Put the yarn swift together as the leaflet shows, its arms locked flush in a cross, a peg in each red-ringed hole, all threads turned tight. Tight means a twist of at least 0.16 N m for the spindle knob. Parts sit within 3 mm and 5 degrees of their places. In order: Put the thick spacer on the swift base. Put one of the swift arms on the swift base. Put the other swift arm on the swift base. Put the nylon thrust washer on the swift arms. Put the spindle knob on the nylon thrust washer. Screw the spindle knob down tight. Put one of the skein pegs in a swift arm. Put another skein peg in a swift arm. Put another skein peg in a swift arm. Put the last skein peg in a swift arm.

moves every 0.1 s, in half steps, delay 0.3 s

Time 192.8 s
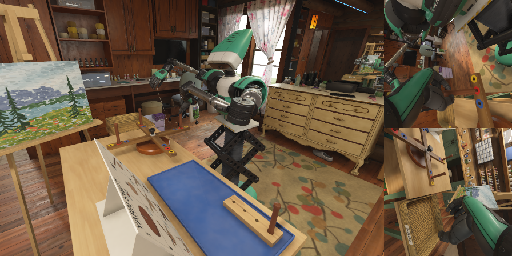C523 R435564602454587519462499408053t515513624i521580626m504581625r488581622l473583609e524550669 L487587522451584523456499410004t515467623i516441625m506455563r490458556l478458551e551557429

hold
L500508500
L500512500
L500514500
L500514500
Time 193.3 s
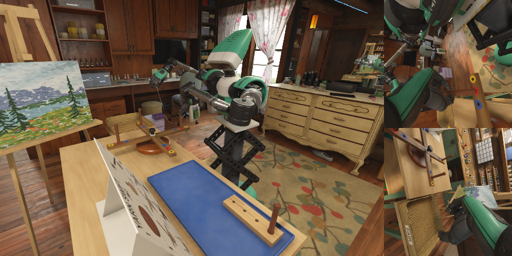C523 R435564602454587519462499408053t515513624i521580626m504581625r488581622l473583609e524550669 L487588522451584523456499410004t515467623i516441625m506455563r490458556l478458551e551558428

hold
hold
hold
hold
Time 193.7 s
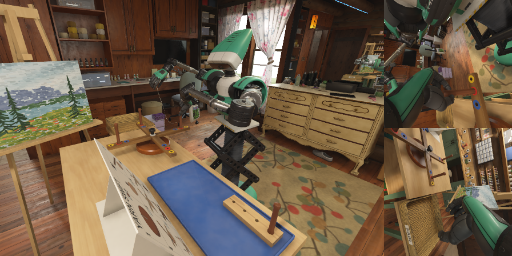C523 R435564602454587519462499408053t515513624i521580626m504581625r488581622l473583609e524550669 L487590522451584524456499410004t515467623i516441625m506455563r490458556l478458551e551559428

Lt500497499i500504499
Lt501500500i500501500
Lt500501500i500499500
Lt500501500i500498500
Lt500502500i500497500
Lt500503500
